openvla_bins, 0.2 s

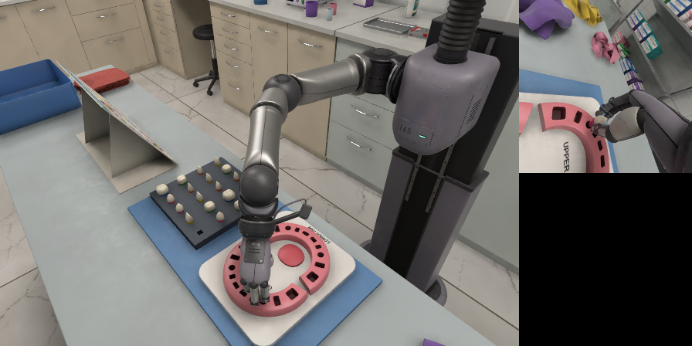R 6 219 625, 5 77 64, -15 63 -76, 11, tips 13 27 105, 20 50 106, 5 51 105, -9 36 47. Base. Camera 645, -5 -77 -64

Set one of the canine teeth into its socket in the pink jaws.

128 131 130 128 128 128 0 128 128 128 128 128 128 128 128 128 128 128 128 128 128 128
